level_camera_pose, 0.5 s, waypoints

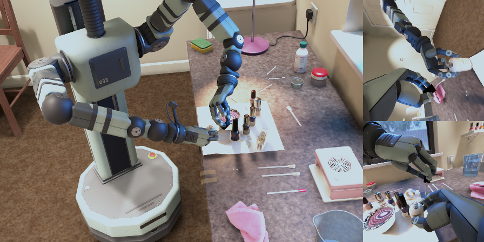R 31 867 977, 47 54 70, 83 1 -56, 22, tips 13 20 105, 20 56 106, 5 55 105, -9 36 47. L 78 801 943, 28 78 -56, 77 17 62, 11, tips 13 -29 104, 20 -52 105, 5 -52 105, -9 -36 47. Camera 955, -5 64 77, 100 8 0
R508717494547554570583501444022t500500500i500500500m500500500r500500500 L520700486528578444577517562011t500500500i500500500m500500500r500500500

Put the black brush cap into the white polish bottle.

R509712494539553575588501453007t503530489i498482495m499485494 L515691491535555424587510547000t501484495i499508497m499508497
